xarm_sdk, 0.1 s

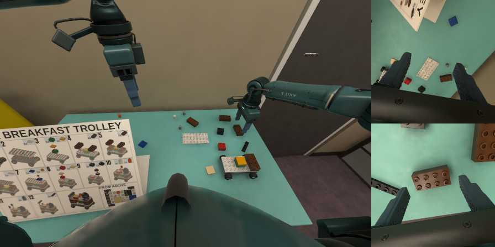R 527 -305 52, -1 0 -100, 100 2 -1, 78. L 410 118 316, 0 0 -100, 96 29 0, 68. Base. Head -3 46. Camera 110 -4 500, 70 -4 -72, -5 -100 0
right.set_servo_cartesian([526.7, -305.0, 51.7, -179.7, 0.2, 91.1])
right.set_gripper_position(606)
left.set_servo_cartesian([409.9, 118.1, 316.3, -180.0, 0.0, 106.8])
left.set_gripper_position(522)
base.move(0.0, 0.0, 0.0)
head.move(-3.0, 45.7)

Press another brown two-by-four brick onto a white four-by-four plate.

right.set_servo_cartesian([526.6, -304.9, 50.7, -179.8, 0.2, 91.3])
left.set_servo_cartesian([409.9, 118.0, 316.1, -180.0, 0.0, 106.8])
base.move(0.1, 0.0, 0.0)
